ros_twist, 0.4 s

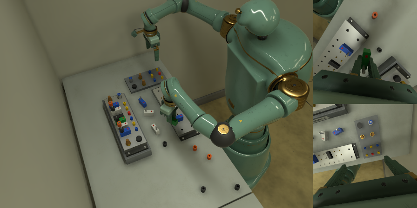R 463 -361 1032, 0 0 -100, 11 -99 0, 110. L 486 31 934, 0 1 -100, 81 59 0, 19. Camera 722 759 1920, -15 -64 -75, -96 28 -5

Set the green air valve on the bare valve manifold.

right_twist: {linear: {x: 0.000, y: 0.000, z: 0.000}, angular: {x: 0.00, y: 0.00, z: 0.00}}
right_gripper: {position: 0.110}
left_twist: {linear: {x: -0.032, y: -0.092, z: 0.000}, angular: {x: -0.01, y: 0.00, z: 0.70}}
left_gripper: {position: 0.000}
